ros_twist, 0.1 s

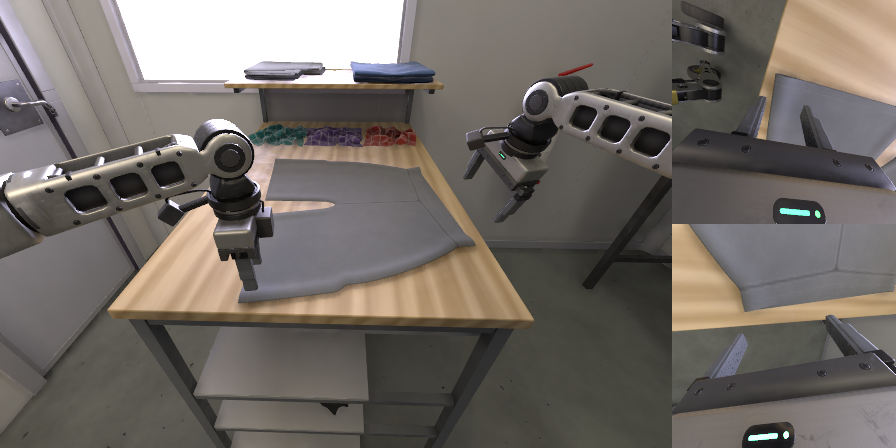R 641 -307 909, 32 7 -94, 91 25 33, 110. L 467 139 862, 0 0 -100, 99 11 0, 49. Base. Head 0 35. Camera 128 0 1198, 81 0 -58, 0 -100 0

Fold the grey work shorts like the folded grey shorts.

right_twist: {linear: {x: -0.018, y: 0.026, z: -0.042}, angular: {x: -0.02, y: 0.43, z: -0.38}}
right_gripper: {position: 0.110}
left_twist: {linear: {x: 0.000, y: 0.000, z: 0.000}, angular: {x: 0.00, y: 0.00, z: 0.00}}
left_gripper: {position: 0.049}
cmd_vel: {linear: {x: 0.000, y: 0.000}, angular: {z: 0.00}}
head: {pan: 0.00, tilt: 0.00}
